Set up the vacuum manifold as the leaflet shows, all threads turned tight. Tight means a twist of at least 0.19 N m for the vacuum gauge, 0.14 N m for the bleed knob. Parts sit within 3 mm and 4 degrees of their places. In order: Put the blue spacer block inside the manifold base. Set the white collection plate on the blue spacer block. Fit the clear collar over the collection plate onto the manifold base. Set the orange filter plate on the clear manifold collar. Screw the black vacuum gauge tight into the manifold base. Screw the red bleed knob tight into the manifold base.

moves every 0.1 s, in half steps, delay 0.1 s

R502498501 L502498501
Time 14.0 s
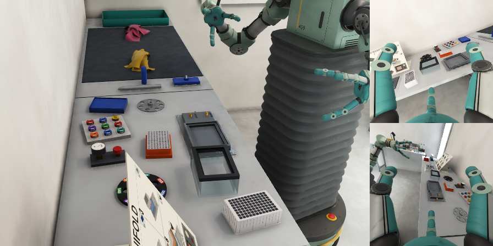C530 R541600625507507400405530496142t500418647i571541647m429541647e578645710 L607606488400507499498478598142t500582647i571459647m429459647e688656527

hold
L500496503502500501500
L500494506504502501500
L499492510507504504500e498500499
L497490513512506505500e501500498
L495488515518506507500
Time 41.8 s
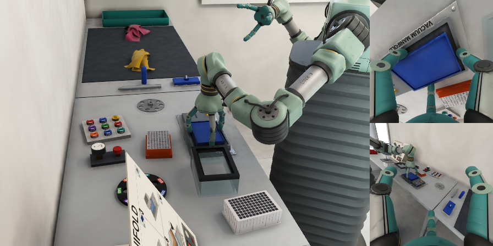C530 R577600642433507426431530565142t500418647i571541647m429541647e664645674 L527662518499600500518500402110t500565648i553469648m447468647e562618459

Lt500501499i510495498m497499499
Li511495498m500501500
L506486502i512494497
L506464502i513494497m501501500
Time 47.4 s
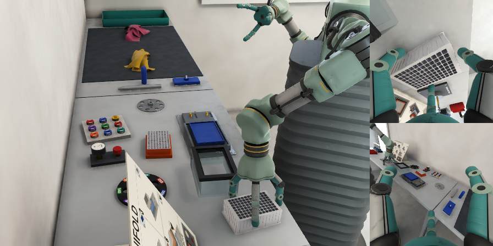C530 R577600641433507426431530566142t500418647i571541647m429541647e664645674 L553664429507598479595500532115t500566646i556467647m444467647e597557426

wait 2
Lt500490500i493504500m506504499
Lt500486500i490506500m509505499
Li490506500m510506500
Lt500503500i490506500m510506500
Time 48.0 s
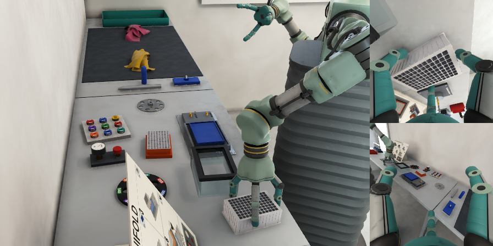C530 R577600641433507426431530566142t500418647i571541647m429541647e664645674 L553664430507598479595500532101t500558646i551470647m449470646e597558426

Lt500502500i493504500m507504500
Lt500493500i485508499m515508499
Lt500485500i478511497m523511497
Li478511497m523511497
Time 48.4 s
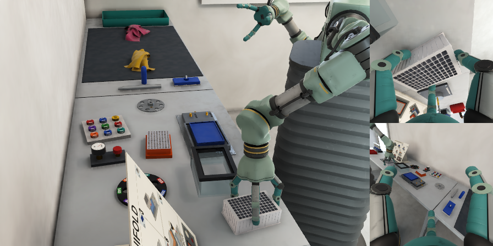C530 R577600641433507426431530566142t500418647i571541647m429541647e664645674 L553664430507598479595500532095t500557647i548474647m452474646e597558426

hold
Li478510497
hold
Li477510497
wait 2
L503470502
L503440502
L499404509499506502500
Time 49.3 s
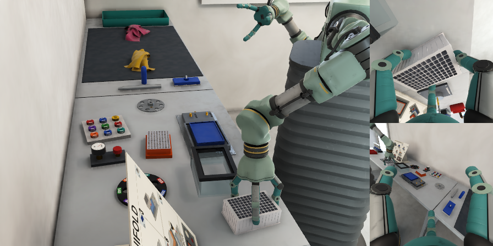C530 R577600641433507426431530566142t500418647i571541647m429541647e664645674 L553664430507598479595499532093t500555647i548475647m453475646e597557426

L498388521502512501500
L492396543503524502500
L486418563505534503500e520468506
L482454577505542503500e504498501
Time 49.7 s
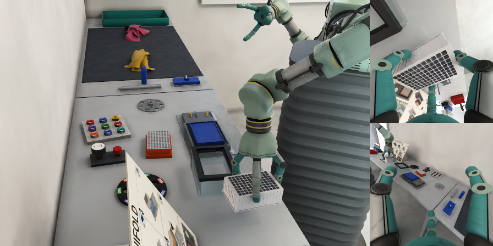C530 R577599641433507426431530566142t500418647i571541647m429541647e664645674 L552646433505598479597500526092t500555647i548475647m453475646e603545428

L479476580504544505500i477509497m522510497e493516496
L481492581504546505500
L481496581505546506500
L481498581507546504500
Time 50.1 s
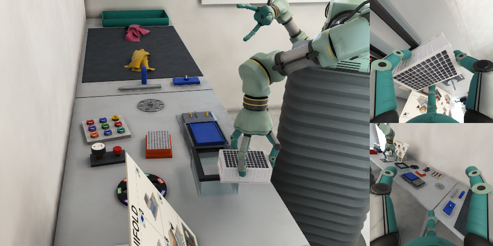C530 R577599642433507426431530566142t500418647i571541647m429541647e664645674 L548640447497598482600503499092t500555647i547475647m453475646e602546428

L481496581505546503500
L481496581502546504500
L480496583502544504500
L480496583501544503500
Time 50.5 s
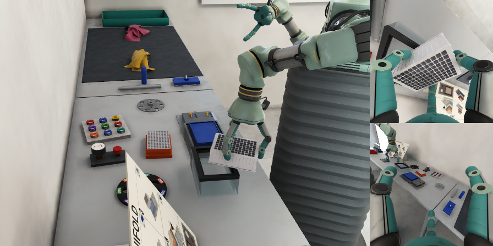C530 R577600642433507426431530566142t500418647i571541647m429541647e664645674 L544640462490599486595505470092t500555647i547475647m453475646e598553427

L480498583501546503500
L480498583498546503500
L481498581496546502500e444678518
L481498581495544504500i477508497m523509497e436686541
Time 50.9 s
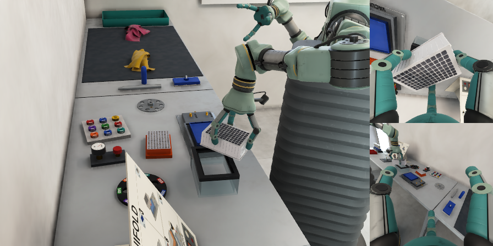C530 R577600642433507426431530566142t500418647i571541647m429541647e664645674 L539640477485598490583507445092t500555647i547475647m453475646e589568427

L478498582493546503500e427654557
L477496584491546503500
L477498584488546504500
L479496585488544504500
